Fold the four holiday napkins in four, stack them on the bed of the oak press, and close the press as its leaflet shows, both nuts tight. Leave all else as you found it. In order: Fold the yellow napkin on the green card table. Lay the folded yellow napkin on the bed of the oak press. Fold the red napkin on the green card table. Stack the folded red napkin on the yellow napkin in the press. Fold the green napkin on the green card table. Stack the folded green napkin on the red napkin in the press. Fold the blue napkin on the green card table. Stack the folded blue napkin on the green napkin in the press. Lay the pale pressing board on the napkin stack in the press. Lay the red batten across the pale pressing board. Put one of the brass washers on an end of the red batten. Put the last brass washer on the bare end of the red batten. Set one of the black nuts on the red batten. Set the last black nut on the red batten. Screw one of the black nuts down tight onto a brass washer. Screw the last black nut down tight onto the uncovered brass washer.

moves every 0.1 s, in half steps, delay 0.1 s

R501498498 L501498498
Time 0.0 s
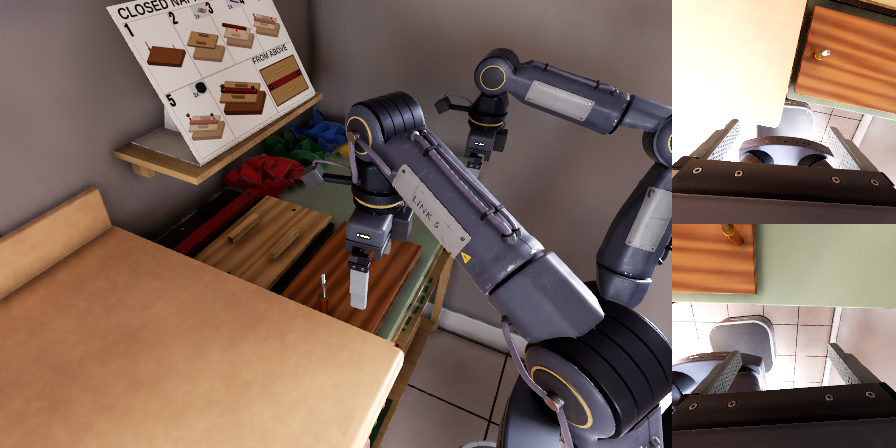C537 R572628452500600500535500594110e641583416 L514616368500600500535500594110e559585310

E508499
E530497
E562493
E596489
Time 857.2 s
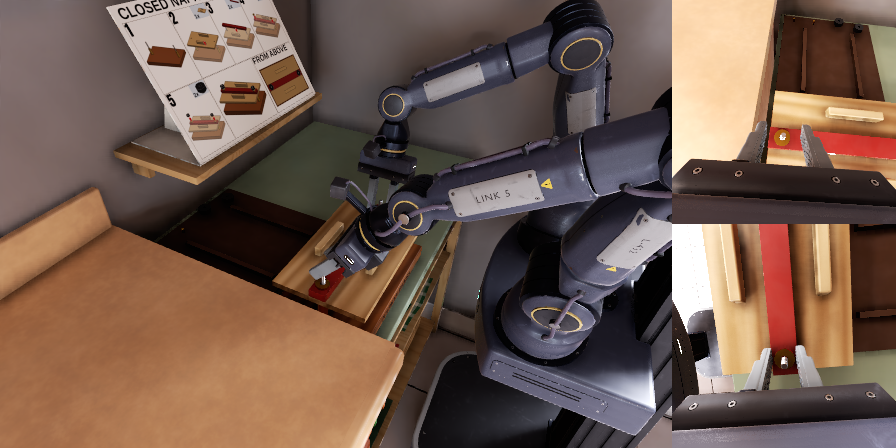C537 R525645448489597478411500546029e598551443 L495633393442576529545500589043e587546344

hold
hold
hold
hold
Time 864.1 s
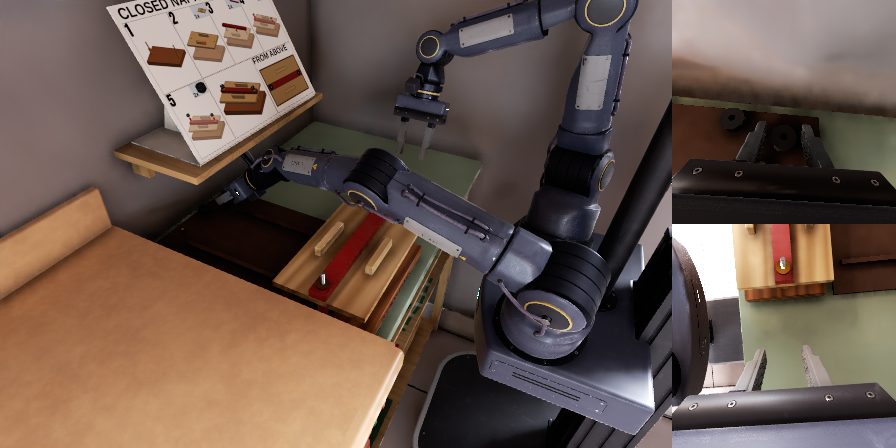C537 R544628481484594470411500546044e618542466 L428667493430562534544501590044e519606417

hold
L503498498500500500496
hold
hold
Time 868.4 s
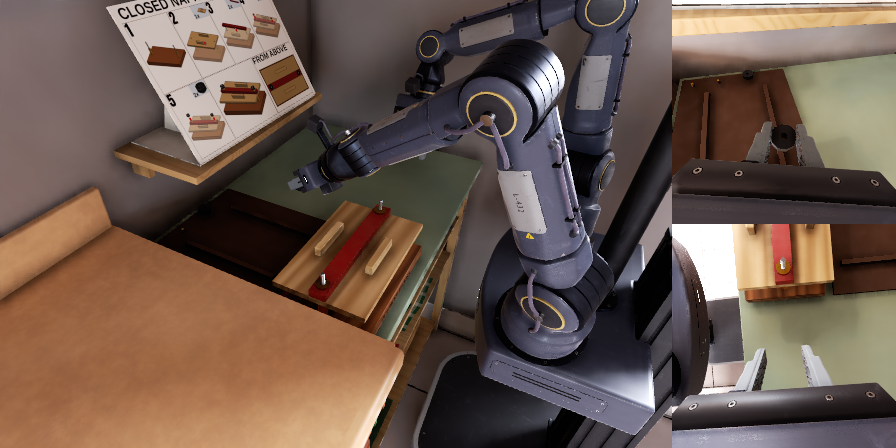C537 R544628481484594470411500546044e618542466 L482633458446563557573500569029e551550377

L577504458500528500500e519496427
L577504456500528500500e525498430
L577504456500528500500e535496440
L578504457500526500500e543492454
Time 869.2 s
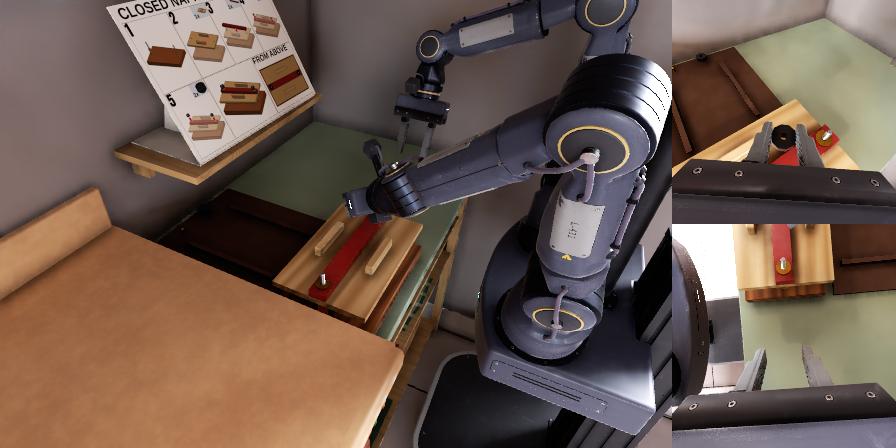C537 R544628481484594470411500546044e617542466 L512636441469563572592500539029e566546353

L531518484500506500500
L521516488500504500500
L509512495
L503512500
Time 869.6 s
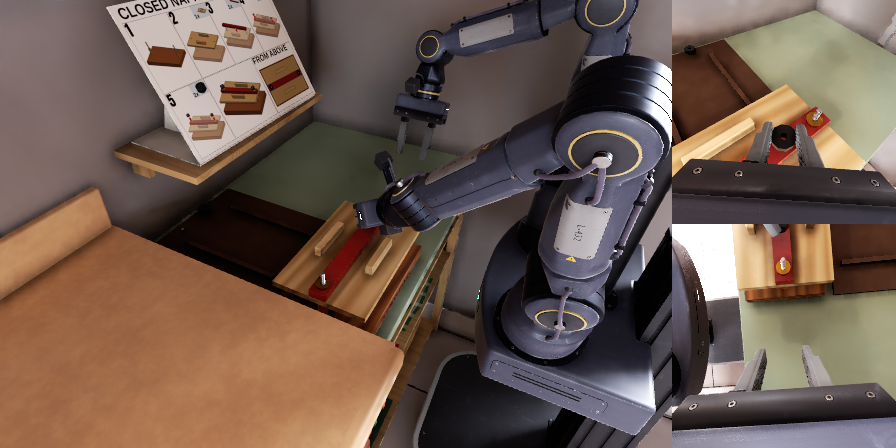C537 R544628481484594470411500546044e617542466 L517639438472563573593500536029e567546352

L500512500
L502510499
L503508500
L503504500
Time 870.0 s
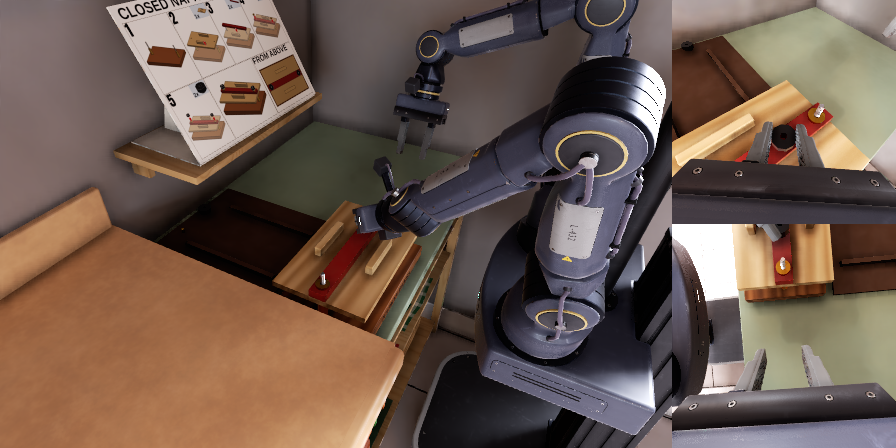C537 R544628481484594470411500546044e617542466 L517642438472563573593500536029e565547353

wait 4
L501498502
hold
hold
L503500500
hold
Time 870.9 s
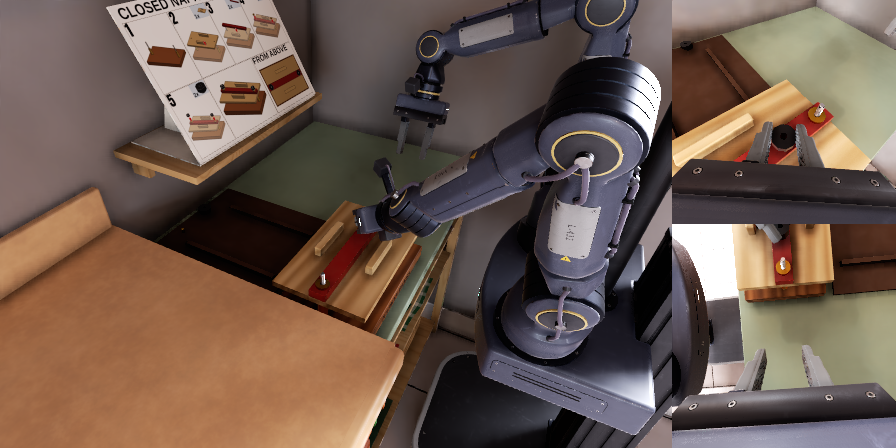C537 R544628481484594470411500546044e617542466 L517642438472563573593500536029e564547353

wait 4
L502500499500500500510
L502500499500500500503
L502500499500500500518
hold
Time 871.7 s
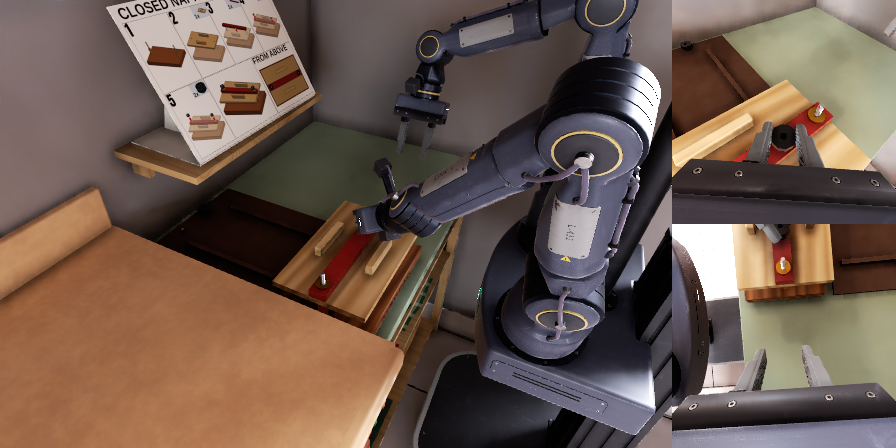C537 R544628481484594470411500546044e617542466 L517642438472563573593500536029e564547353

hold
hold
L503496500
L502480499498498501500
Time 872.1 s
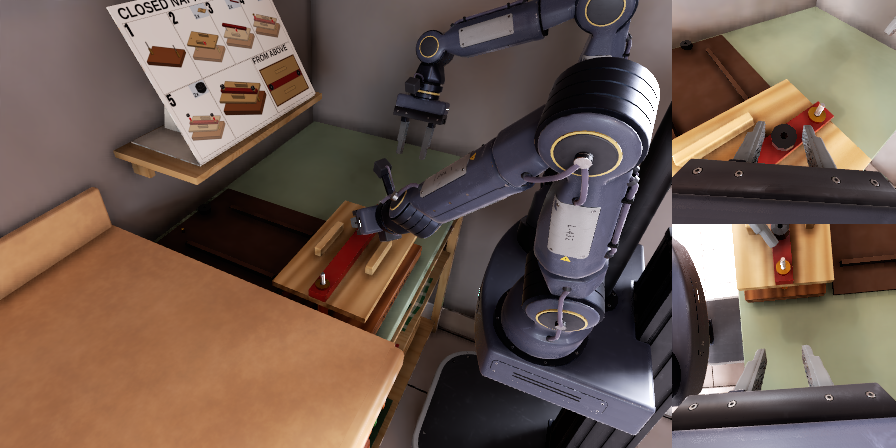C537 R544628481484594470411500546044e617542466 L517643438472563573593500536047e564547353

L502462496
L505452494501496502500
L505456494
L505474496500498500500
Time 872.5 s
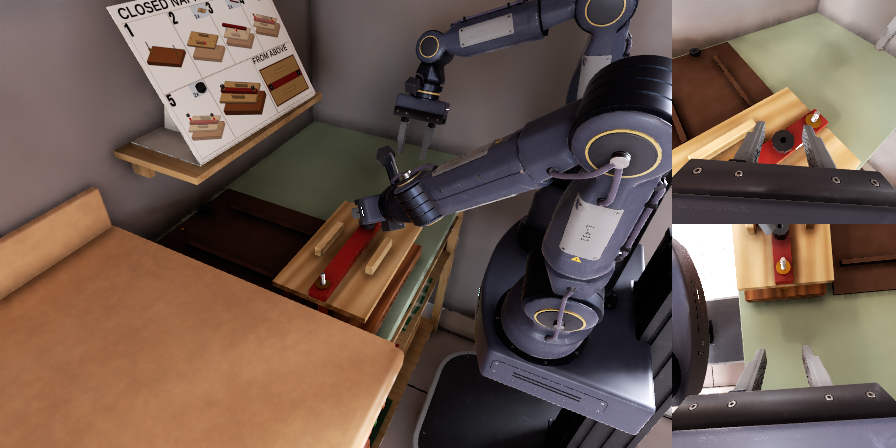C537 R544628481484594470411500546044e618542466 L518635437470563572593501538047e571546350

L502488499
hold
hold
L465494507500484500500
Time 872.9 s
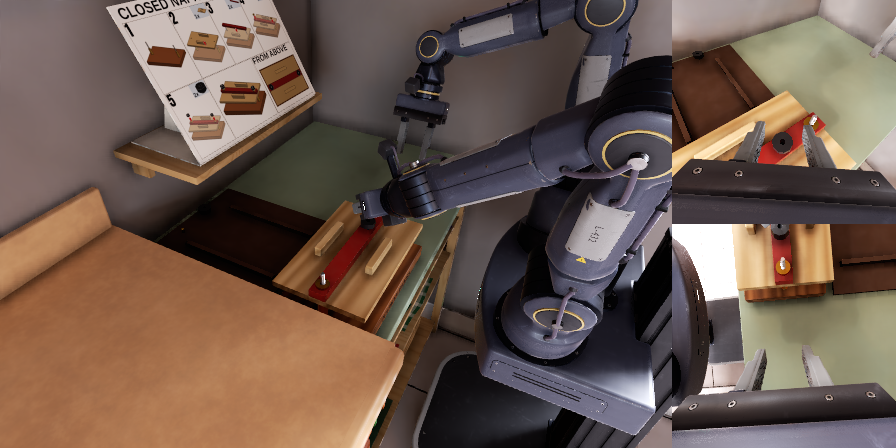C537 R544628481484594470411500546044e617542466 L518633437470563572592501538047e574546349

L431488513502470499500
L425486515502468499500
L437488511500472500500
L446488512498476501500
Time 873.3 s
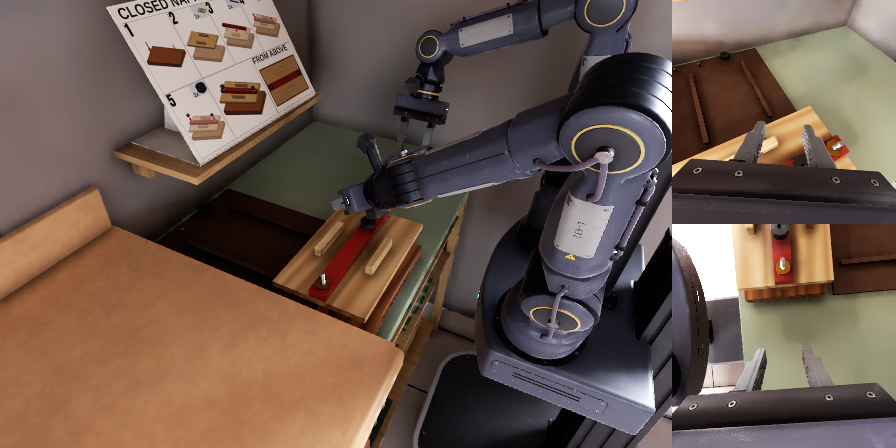C537 R544628481484594470411500546044e617542466 L505631439458563566584500554047e569546352

L451492515498478501500
L453498518496480501500
L455502520494480499500
L450500524494478502500
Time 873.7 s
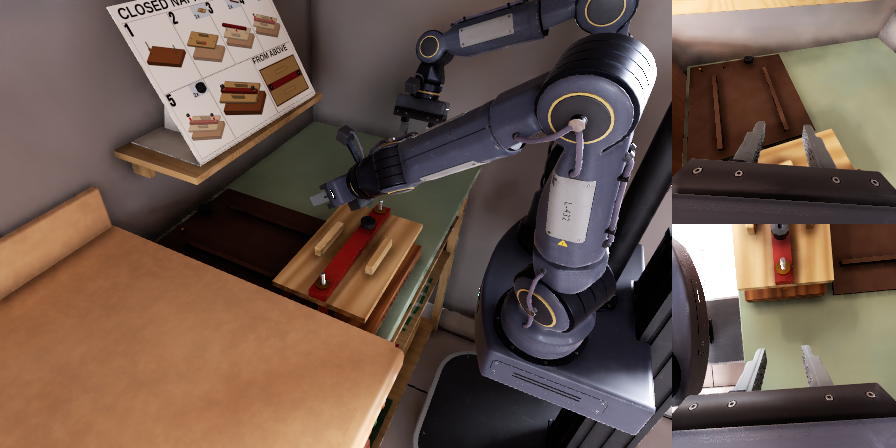C537 R544628481484594470411499546044e618542466 L494631442448564557574501567047e567544363

L438502528494472502500e511500625
L423504532491466502500e523512664
L420504537491464502500e535534686
L423508534494468502500e522552665
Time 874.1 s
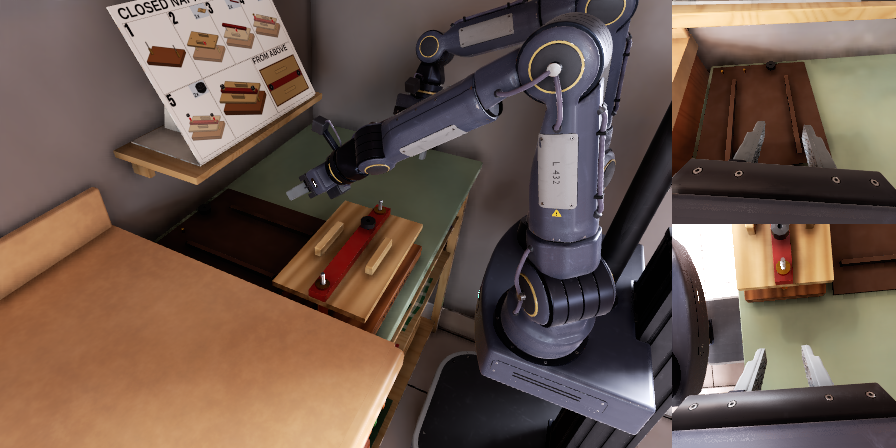C537 R544628481484594470411499546044e617542466 L480632449437566541559506580047e570544390

L427522533501480502500e480552609
L432536530506490501500e440542549
L435542527508494501500
L435542530508494501500
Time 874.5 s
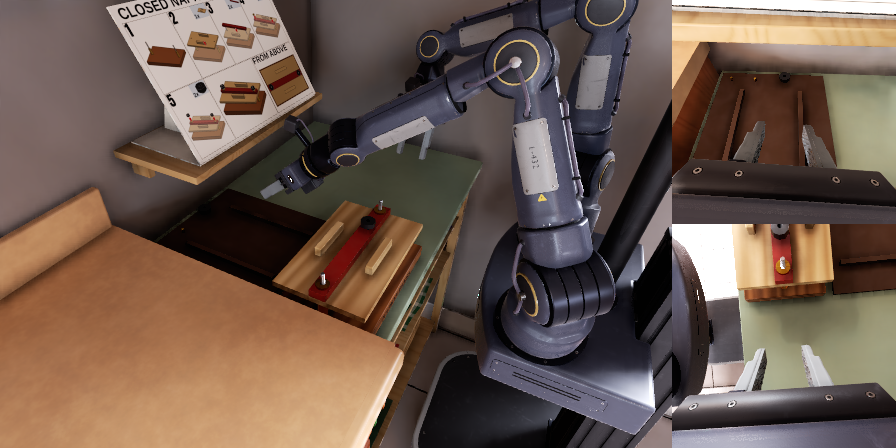C537 R544628481484594470411499546044e618542466 L464637457432566533548505588047e568554415

L435542530508494501500
L439542529508496501500
L447544523
L455546520504500502500
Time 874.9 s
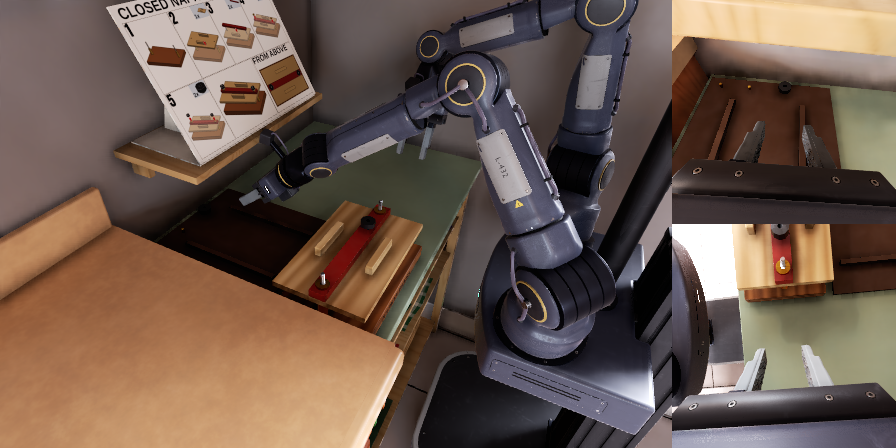C537 R544628481484594470411499546044e618542466 L451646463430563534544501590047e554563420

L459546519
L459544516502500503500
L460544521
L457540520
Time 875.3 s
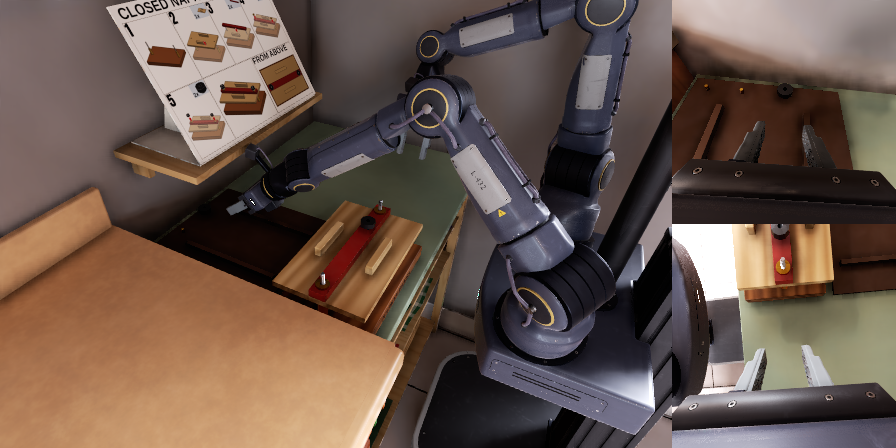C537 R544628481484594470411499546044e618542466 L441656468429562535544500590047e543573422

L456532521501500504500
L453526521e477562526
L455522520502500503500e482566529
L463518518e487560525
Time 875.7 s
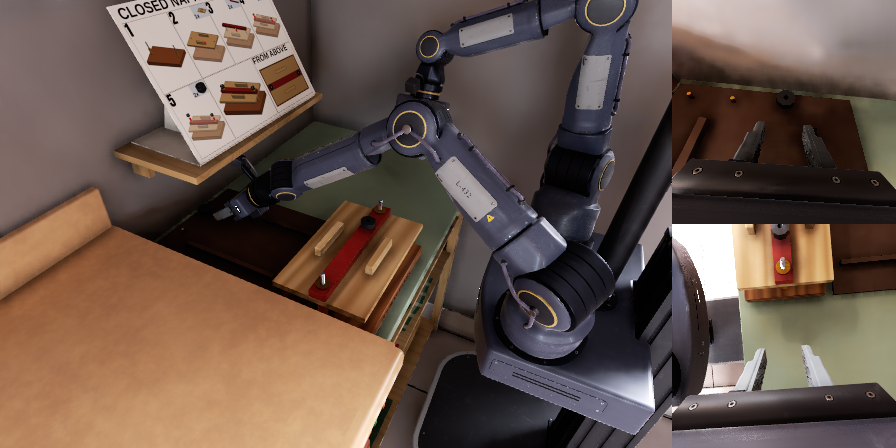C537 R544628481484594470411499546044e618542466 L432664473428560535544500590047e537585428

L481508512501500502500e491534512
hold
hold
hold
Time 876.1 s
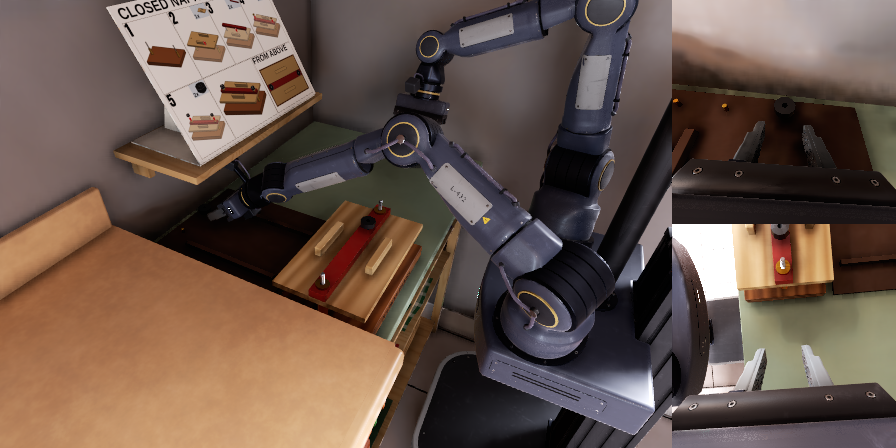C537 R544628481484594470411499546044e618542466 L428666475428560535544500590047e535593431

hold
hold
L502498496
hold
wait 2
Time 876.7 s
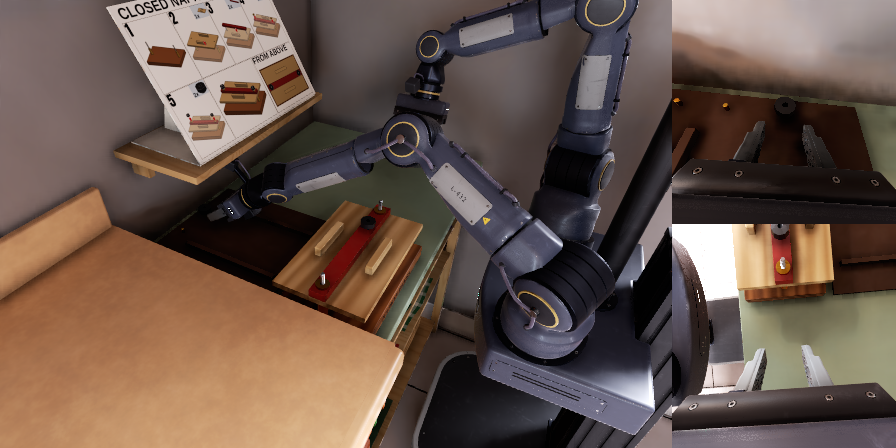C537 R544628481484594470411500546044e618542466 L428666475428560535544500590047e535593430

L488500504
L473502511
L470504513
L471502515
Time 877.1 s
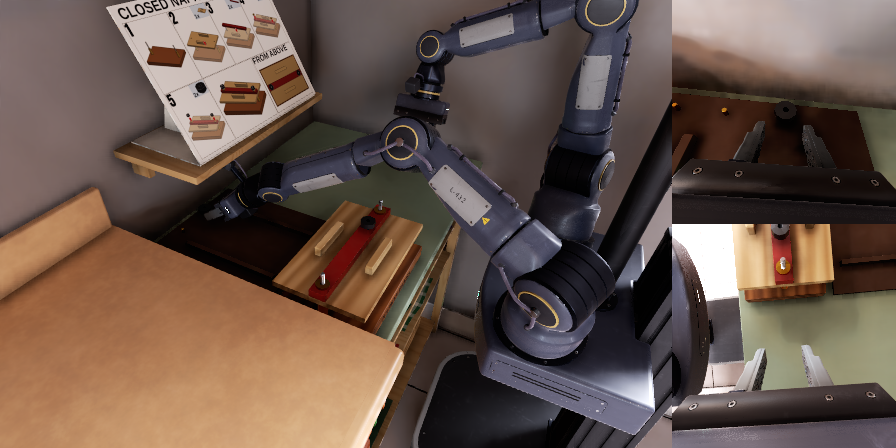C537 R544628481484594470411499546044e618542466 L425666476428560535544500590047e535597432

L475500514
L479500512500500500496
L481498507
L483498508
